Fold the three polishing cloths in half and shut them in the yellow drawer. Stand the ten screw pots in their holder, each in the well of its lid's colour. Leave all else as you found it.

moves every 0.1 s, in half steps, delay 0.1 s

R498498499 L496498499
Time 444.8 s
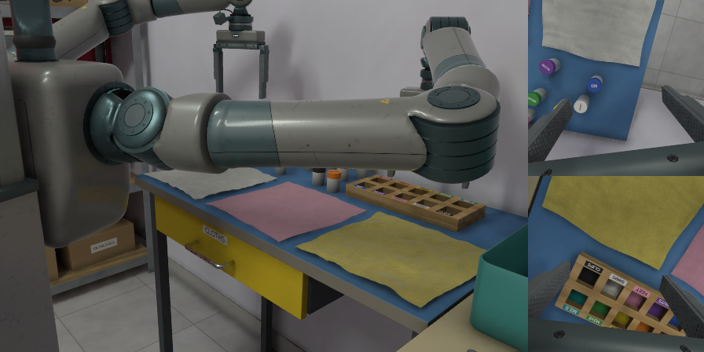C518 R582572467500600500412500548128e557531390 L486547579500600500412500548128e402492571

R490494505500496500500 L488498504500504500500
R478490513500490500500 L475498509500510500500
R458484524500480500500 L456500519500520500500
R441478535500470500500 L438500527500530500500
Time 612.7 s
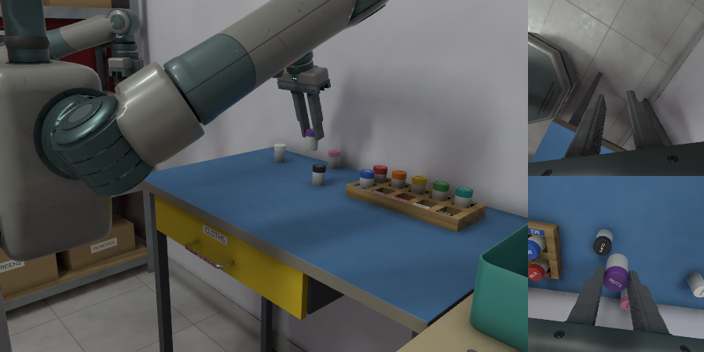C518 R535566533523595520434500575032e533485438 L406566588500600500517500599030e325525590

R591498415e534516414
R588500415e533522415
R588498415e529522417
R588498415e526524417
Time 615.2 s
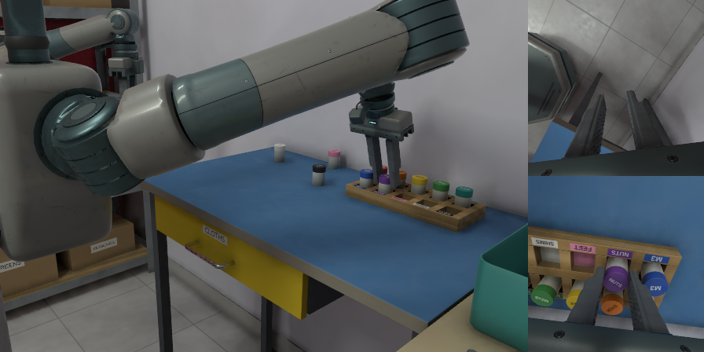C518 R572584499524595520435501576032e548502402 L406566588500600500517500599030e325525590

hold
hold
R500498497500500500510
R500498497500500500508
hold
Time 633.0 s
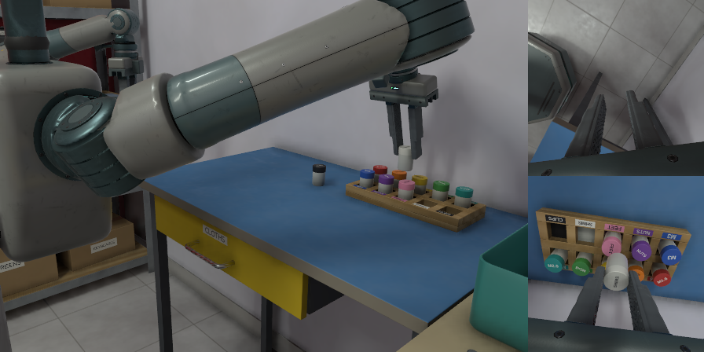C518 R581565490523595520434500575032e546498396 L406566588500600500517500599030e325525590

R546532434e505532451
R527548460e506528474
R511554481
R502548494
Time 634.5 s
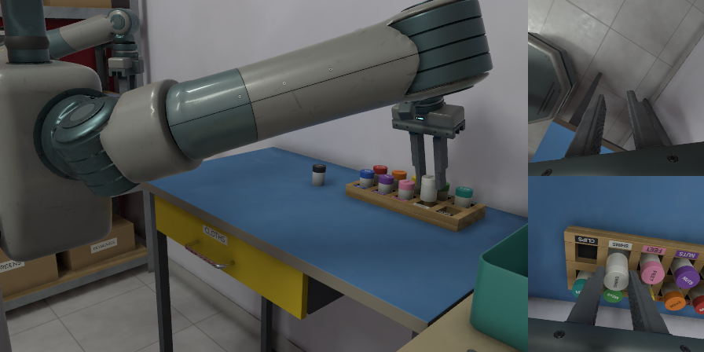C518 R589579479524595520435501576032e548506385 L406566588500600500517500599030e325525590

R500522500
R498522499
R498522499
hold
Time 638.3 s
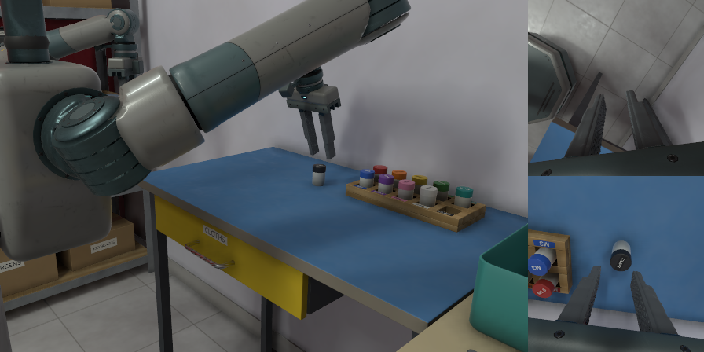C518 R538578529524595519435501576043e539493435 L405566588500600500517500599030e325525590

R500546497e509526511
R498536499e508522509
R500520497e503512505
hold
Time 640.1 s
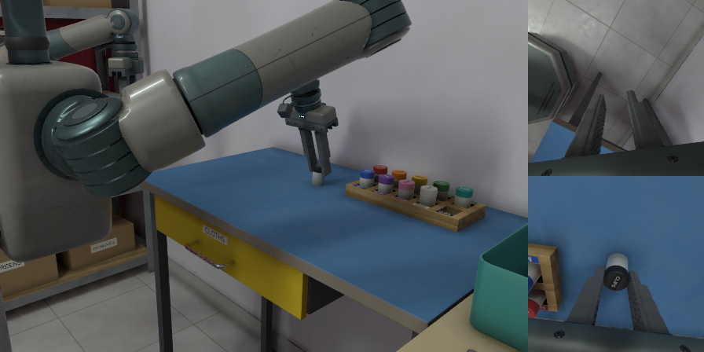C518 R538587529523595520435500576032e540497436 L406566588500600500517500599030e325525590

R500470497
R501446498
R500432497
R500420497
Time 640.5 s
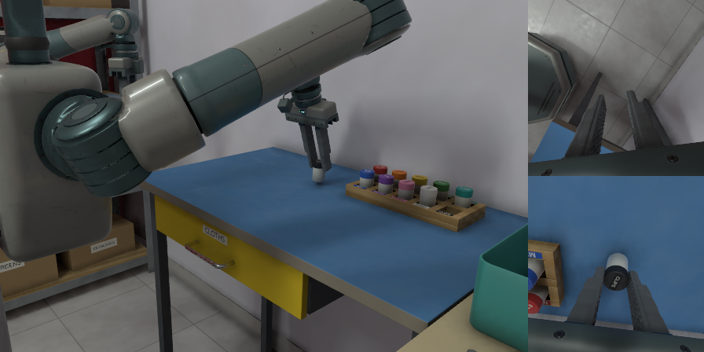C518 R538581529523595520435500576032e539494435 L406566588500600500517500599030e325525590

R502420494e486464488
R519430477
R538444459
R562466437
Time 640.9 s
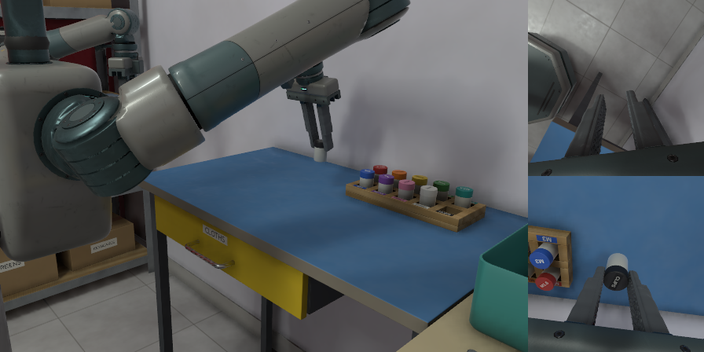C518 R539569528523595520435500576032e538489432 L406566588500600500517500599030e325525590

R576482423e523510420
R583494415e524516416
R582498413e522518416
R582498413e520522418
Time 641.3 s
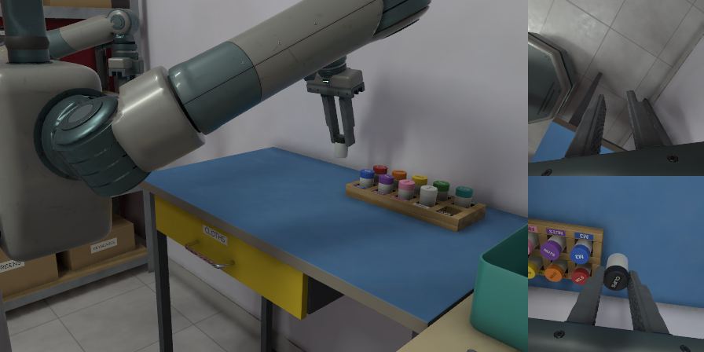C518 R553565515523595520434500576032e543491414 L406566588500600500517500599030e325525590

R582500413e518524418
R584498414e515526421
R584498414e512528424
R584498414e510528427
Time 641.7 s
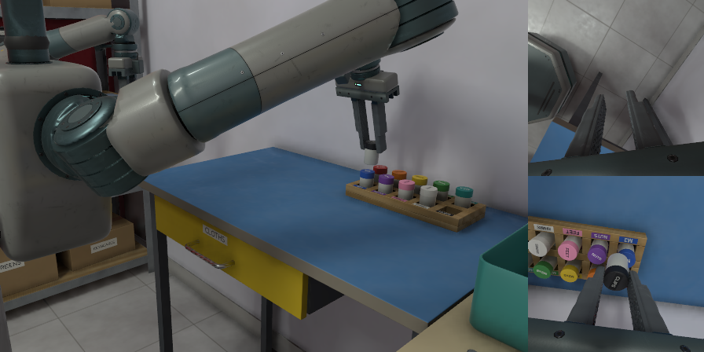C518 R567565500523595520434500575032e545495400 L406566588500600500517500599030e325525590

R584500414e507530430
R582500413e503526434
R582500413e502526439
R584498414e501526443
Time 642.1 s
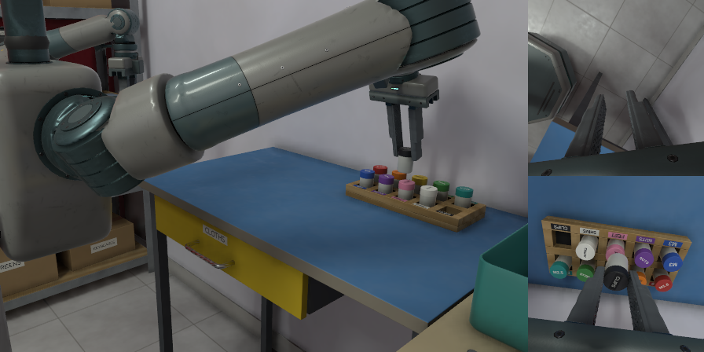C518 R580565487523595520434500575032e546499390 L406566588500600500517500599030e325525590

R581500417e500526450
R567516431
R548532449
R525548471
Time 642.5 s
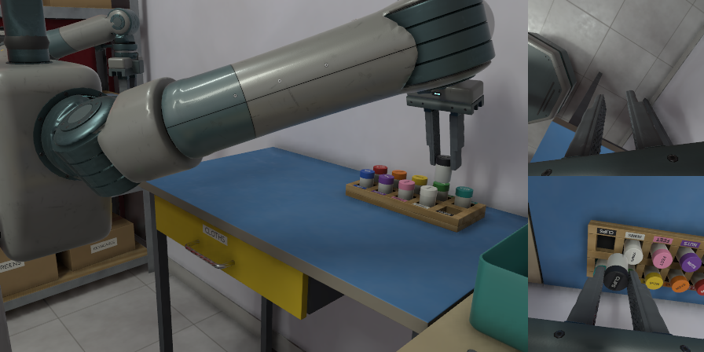C518 R595567471523595520434500576032e546505379 L406566587500600500517500599030e325525590

R510552488
R500546497
R498534499
R498518499
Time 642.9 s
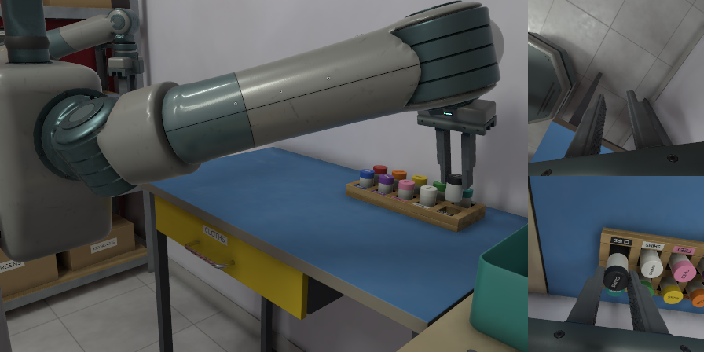C518 R598575469523595520435500576032e547508378 L406566588500600500517500599030e325525590

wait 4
R498498499
hold
R497500500
hold
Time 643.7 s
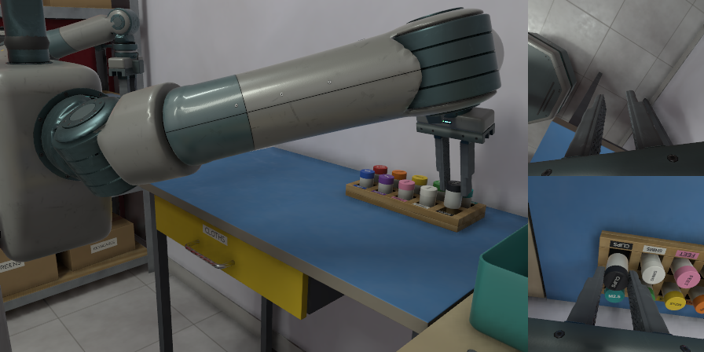C518 R598578469523595520435500576032e548509378 L406566588500600500517500599030e325525590

hold
hold
R498504499
R497510500
R497516500
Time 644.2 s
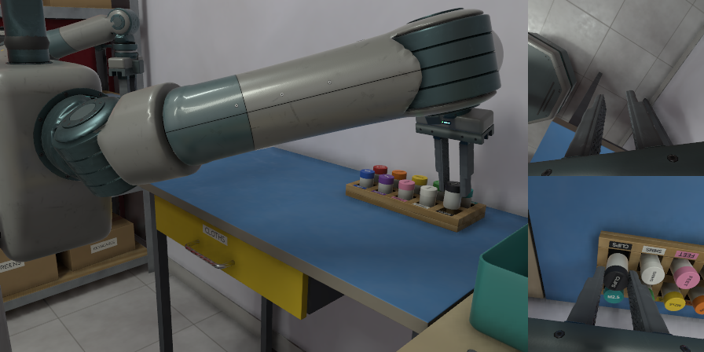C518 R597578469523595520435500576032e548510378 L406566588500600500517500599030e325525590

R498520499
R498522499e502504504
R500522497
hold
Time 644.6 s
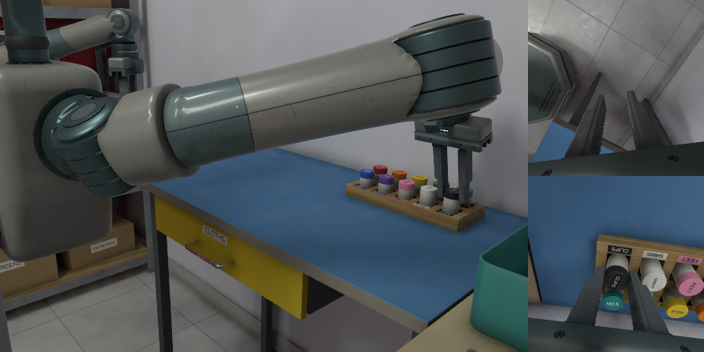C518 R597583470523595520435500576032e548511378 L406566588500600500517500599030e325525590

R498504499
hold
hold
R498498499500500500510
R498498499500500500508
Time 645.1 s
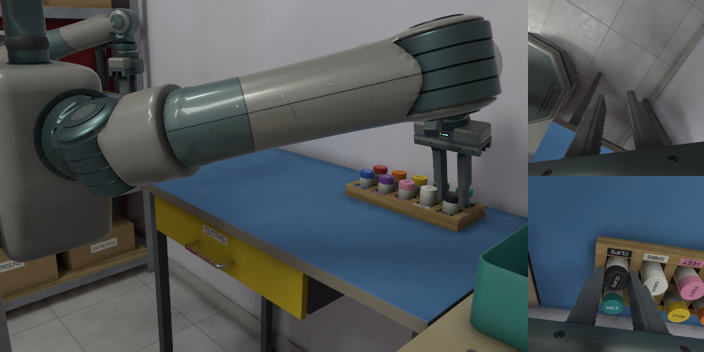C518 R597583470523595520435500576039e548511378 L406566588500600500517500599030e325525590

hold
hold
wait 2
R498488499
R498474499
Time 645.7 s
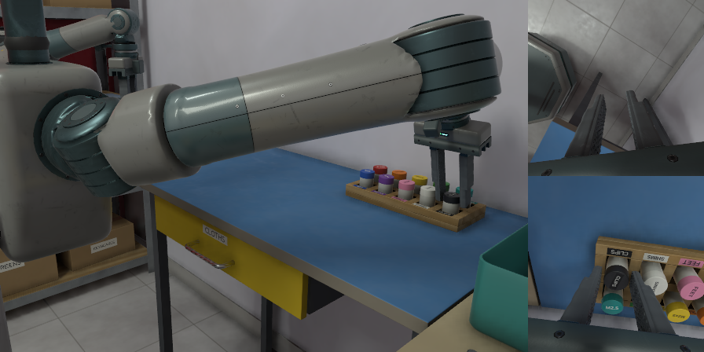C518 R597583470523595520435500576040e548511378 L406566588500600500517500599030e325525590

R498456499
R498444499
R496436499
R487436500500500500519e492472501 L498498499500500500522
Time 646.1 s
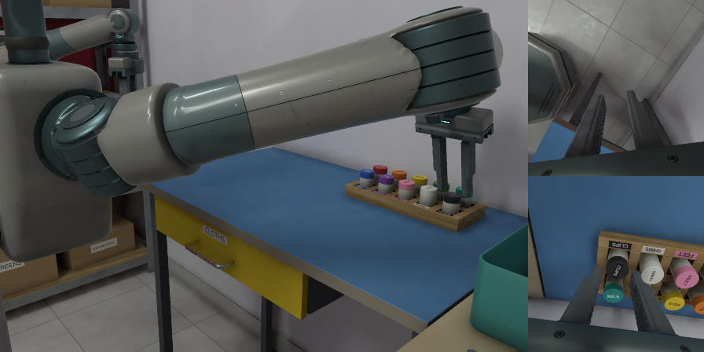C518 R597575470523595520435500576040e547508378 L406566588500600500517500599030e325525590

R463442497e488470492
R436448498500500500525 L498498499500500500527
R413456497
R405460498500500500520 L498498499500500500521
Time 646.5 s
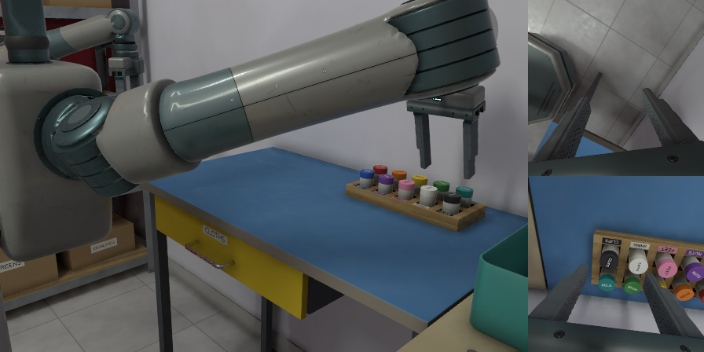C518 R590566470524595520435500576079e546504376 L406566588500600500517500599073e325525590

R402464498
R401464499500498500519e485474487 L498498499500500500522
R399466498e485472490
R402466498500500500509e485470493 L498498499500500500510
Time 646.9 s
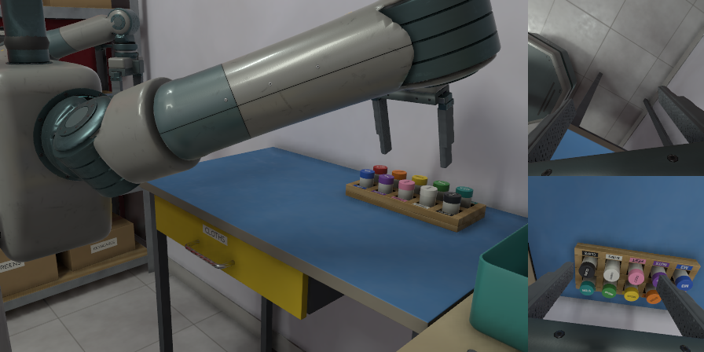C518 R573560470524595520434501575118e543501372 L406566588500600500517500599117e325525590

R418470498
R437476496
R463488497500500503500
R483494499
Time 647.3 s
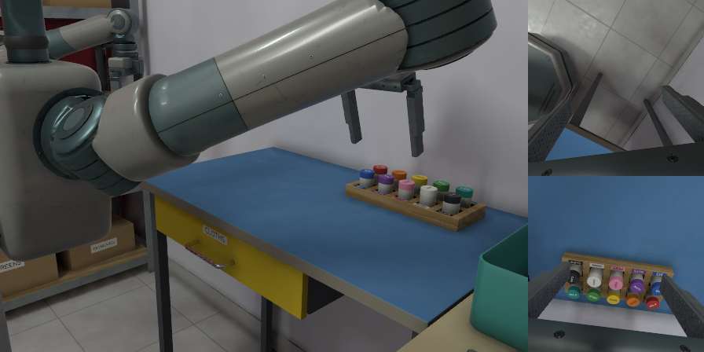C518 R560555469525595520435501576128e540496371 L405566588500600499517501599128e325525590

hold
hold
hold
hold
hold
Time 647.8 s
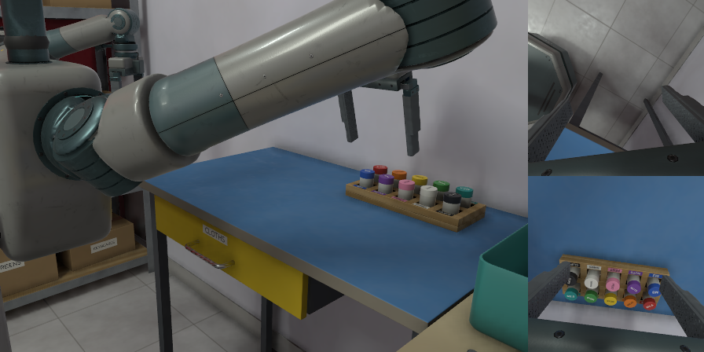C518 R559555469524595520435500576128e540496371 L406566588500600500517500599128e325525590

L497498497
hold
hold
L498498499
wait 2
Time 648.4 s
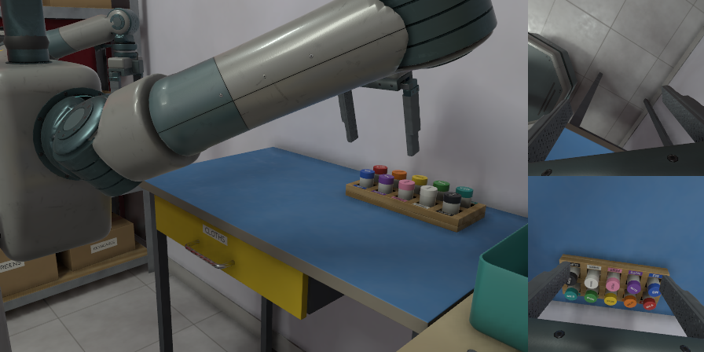C518 R559555469524595520435500576128e540496371 L405566588500600500517500599128e325525590

hold
hold
hold
hold
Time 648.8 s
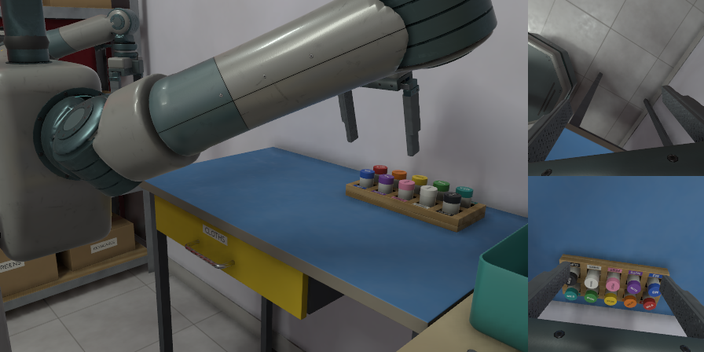C518 R559555469524595520435500576128e540496371 L405566588500600500517500599128e325525590

hold
hold
hold
hold
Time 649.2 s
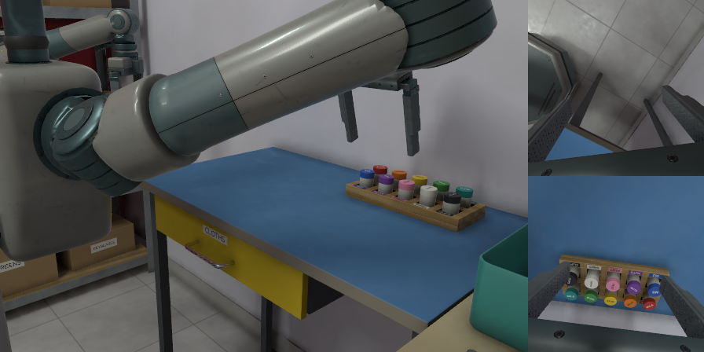C518 R559555469524595520435500576128e540496371 L405566588500600500517500599128e325525590

done
